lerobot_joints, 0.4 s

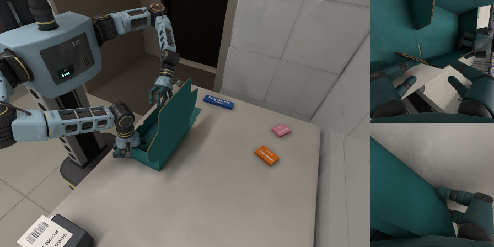R joints 97 32 -112 99 -86 71 20, 459 -102 -4, -1 1 -100, -70 -71 0, 14, tips 18 -16 107, 19 14 107, -19 11 107, -19 -9 105. L joints 101 73 -117 122 -64 36 -62, 430 136 62, 19 -69 -69, -10 -72 69, 63, tips 19 40 123, 19 -40 123, -19 -40 123, -19 40 123. Torso joints 583. Base. Camera 865 -425 684, -33 61 -72, 86 50 4
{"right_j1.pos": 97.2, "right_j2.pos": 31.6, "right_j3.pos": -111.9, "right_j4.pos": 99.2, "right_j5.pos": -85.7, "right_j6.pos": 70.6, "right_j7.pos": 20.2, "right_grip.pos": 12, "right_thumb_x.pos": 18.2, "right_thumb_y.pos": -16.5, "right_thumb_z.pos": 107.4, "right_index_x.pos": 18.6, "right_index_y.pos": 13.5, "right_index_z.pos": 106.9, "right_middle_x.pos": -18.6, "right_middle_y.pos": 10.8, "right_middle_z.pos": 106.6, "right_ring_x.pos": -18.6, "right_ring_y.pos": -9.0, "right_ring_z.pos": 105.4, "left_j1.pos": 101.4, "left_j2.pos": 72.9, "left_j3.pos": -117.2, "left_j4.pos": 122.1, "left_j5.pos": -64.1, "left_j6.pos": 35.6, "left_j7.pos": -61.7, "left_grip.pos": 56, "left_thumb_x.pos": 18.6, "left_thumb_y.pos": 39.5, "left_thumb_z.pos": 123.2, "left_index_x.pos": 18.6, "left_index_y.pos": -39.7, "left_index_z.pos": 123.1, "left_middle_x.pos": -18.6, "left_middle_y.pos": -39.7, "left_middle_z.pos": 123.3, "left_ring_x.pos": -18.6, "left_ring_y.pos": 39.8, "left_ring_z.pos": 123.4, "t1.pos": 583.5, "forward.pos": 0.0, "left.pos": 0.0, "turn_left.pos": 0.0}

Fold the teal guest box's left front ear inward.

{"right_j1.pos": 96.5, "right_j2.pos": 31.2, "right_j3.pos": -112.0, "right_j4.pos": 98.2, "right_j5.pos": -85.1, "right_j6.pos": 70.8, "right_j7.pos": 19.3, "right_grip.pos": 0, "right_thumb_x.pos": 18.2, "right_thumb_y.pos": -11.2, "right_thumb_z.pos": 104.3, "right_index_x.pos": 18.6, "right_index_y.pos": 6.1, "right_index_z.pos": 102.6, "right_middle_x.pos": -18.6, "right_middle_y.pos": 4.4, "right_middle_z.pos": 102.3, "right_ring_x.pos": -18.6, "right_ring_y.pos": -2.6, "right_ring_z.pos": 101.3, "left_j1.pos": 103.3, "left_j2.pos": 66.3, "left_j3.pos": -120.2, "left_j4.pos": 124.3, "left_j5.pos": -86.9, "left_j6.pos": 22.0, "left_j7.pos": -46.3, "left_grip.pos": 57, "left_thumb_x.pos": 18.6, "left_thumb_y.pos": 39.3, "left_thumb_z.pos": 122.9, "left_index_x.pos": 18.6, "left_index_y.pos": -40.1, "left_index_z.pos": 124.2, "left_middle_x.pos": -18.6, "left_middle_y.pos": -38.9, "left_middle_z.pos": 122.9, "left_ring_x.pos": -18.6, "left_ring_y.pos": 39.0, "left_ring_z.pos": 123.0, "t1.pos": 583.1, "forward.pos": 0.0, "left.pos": 0.1, "turn_left.pos": 0.0}
